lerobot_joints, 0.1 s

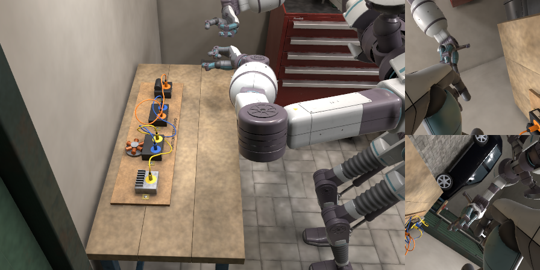R joints 96 86 -82 97 6 73 -20, 642 -401 236, 71 70 9, -70 71 0, 38, tips 22 18 143, 22 98 145, 8 54 93. L joints 121 24 -105 122 -5 -44 19, 667 -227 203, 93 -27 -24, 27 96 -4, 38, tips 22 -18 143, 22 -99 144, 9 -54 93. Torso joints 419. Base. Camera 657 1020 972, 1 -73 -68, -100 -3 1
{"right_j1.pos": 96.1, "right_j2.pos": 86.3, "right_j3.pos": -82.1, "right_j4.pos": 97.1, "right_j5.pos": 6.1, "right_j6.pos": 72.5, "right_j7.pos": -19.7, "right_grip.pos": 32, "right_thumb_x.pos": 22.1, "right_thumb_y.pos": 17.5, "right_thumb_z.pos": 143.0, "right_index_x.pos": 22.4, "right_index_y.pos": 97.9, "right_index_z.pos": 144.6, "right_middle_x.pos": 8.0, "right_middle_y.pos": 54.3, "right_middle_z.pos": 92.8, "left_j1.pos": 121.2, "left_j2.pos": 23.7, "left_j3.pos": -105.4, "left_j4.pos": 122.3, "left_j5.pos": -5.5, "left_j6.pos": -44.4, "left_j7.pos": 19.2, "left_grip.pos": 32, "left_thumb_x.pos": 22.3, "left_thumb_y.pos": -18.0, "left_thumb_z.pos": 143.5, "left_index_x.pos": 22.4, "left_index_y.pos": -98.8, "left_index_z.pos": 144.3, "left_middle_x.pos": 8.9, "left_middle_y.pos": -54.5, "left_middle_z.pos": 92.5, "t1.pos": 418.6, "forward.pos": 0.0, "left.pos": 0.0, "turn_left.pos": 0.0}

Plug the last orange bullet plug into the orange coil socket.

{"right_j1.pos": 96.2, "right_j2.pos": 86.3, "right_j3.pos": -82.1, "right_j4.pos": 97.1, "right_j5.pos": 6.1, "right_j6.pos": 72.4, "right_j7.pos": -19.6, "right_grip.pos": 32, "right_thumb_x.pos": 21.9, "right_thumb_y.pos": 17.7, "right_thumb_z.pos": 143.5, "right_index_x.pos": 22.4, "right_index_y.pos": 97.8, "right_index_z.pos": 144.6, "right_middle_x.pos": 8.0, "right_middle_y.pos": 54.3, "right_middle_z.pos": 92.9, "left_j1.pos": 123.9, "left_j2.pos": 23.4, "left_j3.pos": -105.1, "left_j4.pos": 125.8, "left_j5.pos": -2.6, "left_j6.pos": -47.6, "left_j7.pos": 19.2, "left_grip.pos": 32, "left_thumb_x.pos": 21.9, "left_thumb_y.pos": -17.4, "left_thumb_z.pos": 144.0, "left_index_x.pos": 22.3, "left_index_y.pos": -98.3, "left_index_z.pos": 144.2, "left_middle_x.pos": 8.9, "left_middle_y.pos": -54.5, "left_middle_z.pos": 92.6, "t1.pos": 418.2, "forward.pos": 0.0, "left.pos": 0.1, "turn_left.pos": 0.0}
